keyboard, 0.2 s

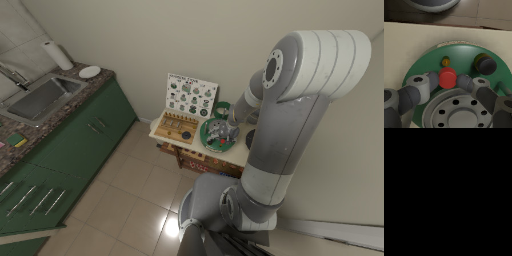R 203 744 384, -5 100 1, -95 -5 31, 22, tips 0 -24 175, 30 94 176, 0 21 177, -30 98 175. Base. Camera 1710, 0 84 54, 100 0 0

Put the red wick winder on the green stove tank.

> f27 x15
